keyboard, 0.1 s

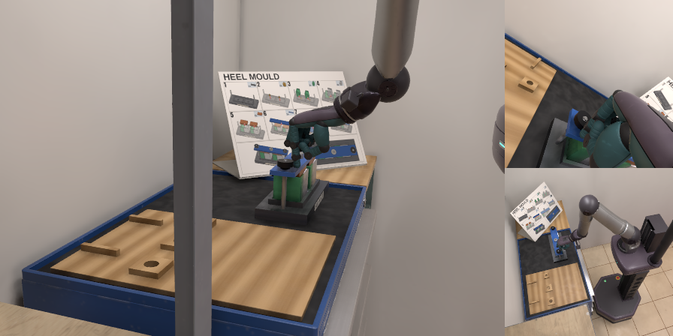R 96 232 963, -23 97 12, -85 -26 46, 0, tips 21 44 80, 18 44 123, 6 43 75, -10 40 66, -22 39 60. Base. Camera 357, 1 25 97, 100 -3 0

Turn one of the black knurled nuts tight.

> a7 s3 B 0 0 0.1
